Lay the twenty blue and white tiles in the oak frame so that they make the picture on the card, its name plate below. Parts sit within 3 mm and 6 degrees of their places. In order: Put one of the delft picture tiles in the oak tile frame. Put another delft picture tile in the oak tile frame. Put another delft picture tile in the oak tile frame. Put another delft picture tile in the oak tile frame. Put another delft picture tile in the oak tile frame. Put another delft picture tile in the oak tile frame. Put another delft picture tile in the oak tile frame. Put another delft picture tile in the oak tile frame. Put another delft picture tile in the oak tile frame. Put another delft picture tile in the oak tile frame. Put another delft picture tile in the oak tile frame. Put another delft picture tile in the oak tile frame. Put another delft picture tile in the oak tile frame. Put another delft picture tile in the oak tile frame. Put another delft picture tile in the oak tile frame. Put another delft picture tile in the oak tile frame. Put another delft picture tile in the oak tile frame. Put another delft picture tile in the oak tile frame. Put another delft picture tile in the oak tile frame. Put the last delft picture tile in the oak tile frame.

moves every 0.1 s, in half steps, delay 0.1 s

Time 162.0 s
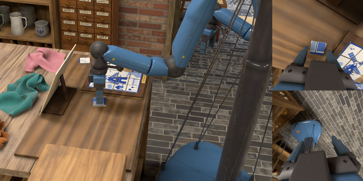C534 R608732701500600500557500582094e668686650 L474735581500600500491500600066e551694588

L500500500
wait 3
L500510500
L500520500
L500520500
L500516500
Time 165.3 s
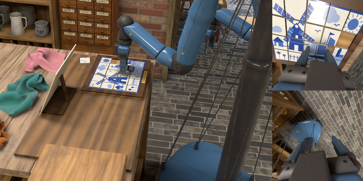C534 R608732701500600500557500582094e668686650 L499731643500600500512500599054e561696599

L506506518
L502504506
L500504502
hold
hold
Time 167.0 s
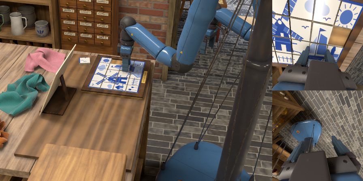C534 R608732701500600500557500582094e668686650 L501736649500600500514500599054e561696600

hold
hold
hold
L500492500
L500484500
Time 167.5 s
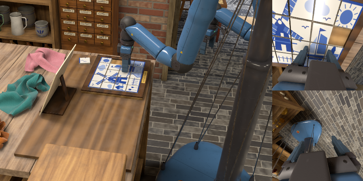C534 R608732701500600500557500582094e668686650 L501735649500600500514500599066e561696600

L496482502
L488482504
L468486513500496500500
L446494521498490498500
L417498530498486500500
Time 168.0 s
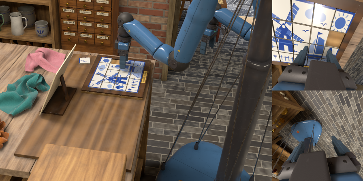C534 R609732701500600500557500582094e668686650 L494731652500600500511500599066e555694605

L395498538500484500500
L381498545502482500500
L377500547500482502500
L385508543500482502500
L397514538502484502500
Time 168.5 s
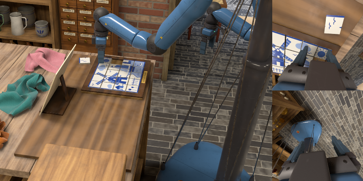C534 R608732701500600500557500582094e668686650 L463732664501600499494501600066e529680620

L413514532502486502500
L429510526500488502500
L452506519
L476502511502498502500
hold
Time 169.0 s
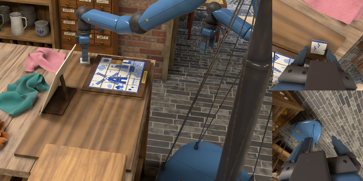C534 R608732701500600500557500582094e668686650 L447735670500600500486500599066e514664628

L500500500500498500500
L500500500
hold
hold
L500510500
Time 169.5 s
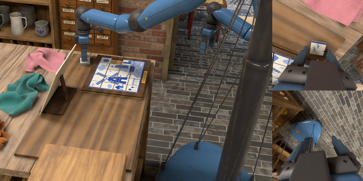C534 R608732701500600500557500582094e668686650 L447735670500600500485500599066e513663628

L502520500
L502520500
L500514502
L500508502
L500504500500500500478
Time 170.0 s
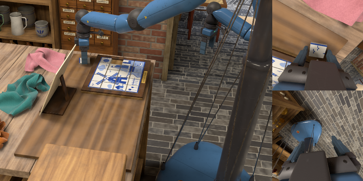C534 R608732701500600500557500582094e668686650 L447739670500600500485500599066e512661629

hold
L500500500
hold
hold
hold
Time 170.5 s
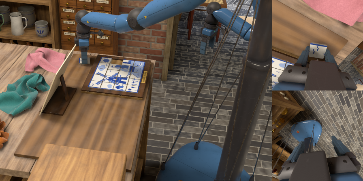C534 R608732701500600500557500582094e668686650 L447739670500600500485500599054e512661629

L500498500
L500486498
L502472498
L504464500500504500500
L508466500500510500500
L520476498500524500500
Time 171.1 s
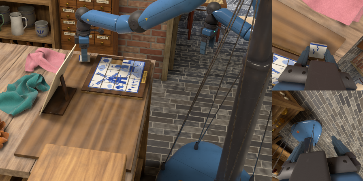C534 R608732701500600500557500582094e668686650 L447733670500600500487500599054e515665627

L534486497500542500500
L552494495500564500500
L564498493500582500500
L572500492500592500500
L576500494498596500500
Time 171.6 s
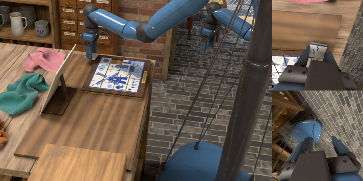C534 R608732701500600500557500582094e668686650 L460731669499600501542500591054e528678622

L578502492498598500500
L578502492498600498500
L574500492500596498500
L568500493500588498500
L554502495500572500500
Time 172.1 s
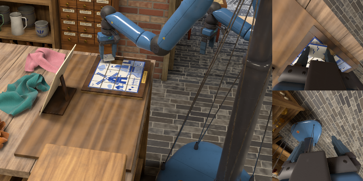C534 R608732701500600500557500582094e668686650 L481731667500600500598500522054e543688616

L540504497500554500500
L524506497500532500500
L512506500500514500500
L504506500
L500504500
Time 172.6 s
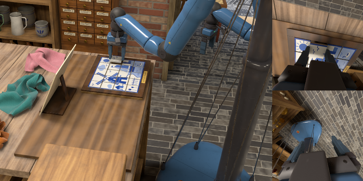C534 R608732701500600500557500582094e668686650 L489732666500600500599500486054e547690613

L500502500500500500500
L500500500
hold
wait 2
L500504500
L500510500
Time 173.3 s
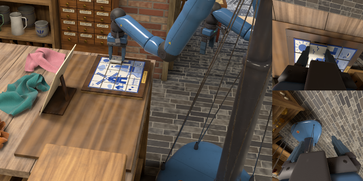C534 R608732701500600500557500582094e668686650 L489733666500600500599500486054e547690613

L500512500
L502508500
L502504500
L500502500500500500510
L500502500500500500509
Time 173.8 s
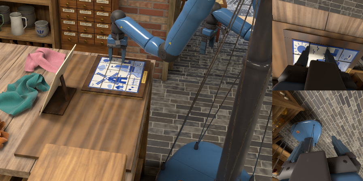C534 R608732701500600500557500582094e668686650 L489735666500600500599500486054e548690613

hold
hold
L500498500
L500492500
L500484500
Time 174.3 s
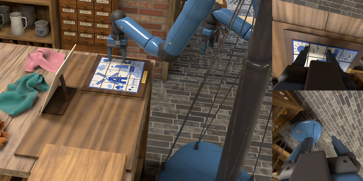C534 R608732701500600500557500582094e668686650 L489735666500600500599500486063e547690613

L504480498
L510482494500500500531
L524488481
L541492469
L563496455
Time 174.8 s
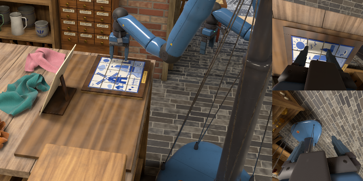C534 R608732701500600500557500582094e668686650 L492731663500600500599500486063e549691612

L579498442502500498500
L589498434
L594496430
L596496428
L596496428500498500500
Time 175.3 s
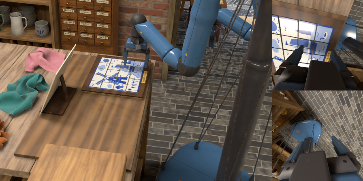C534 R608732701500600500557500582094e668686650 L515730646500600502599500487094e568697595

L596490430
L595486432
L591482434498502498500
L583480438
L565482451
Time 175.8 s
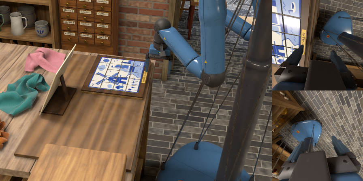C534 R608732701500600500557500582094e668686650 L541726627500600501599501487094e590694572

L549486463498500500500
L530492477
L512496490
L504498498
hold
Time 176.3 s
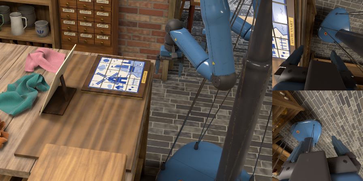C534 R608732701500600500557500582094e668686650 L550724620499600500599501487094e597689559

hold
hold
hold
hold
hold
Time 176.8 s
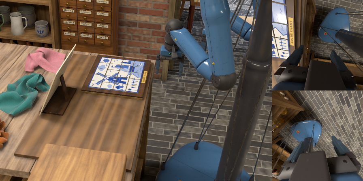C534 R608732701500600500557500582094e668686650 L550724620500600500599501487094e597689559

hold
hold
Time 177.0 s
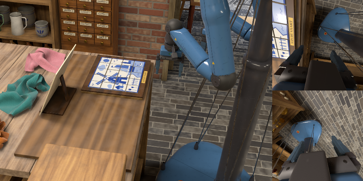C534 R608732701500600500557500582094e668686650 L550724620500600500599500487094e597689560

hold
L500500500
done
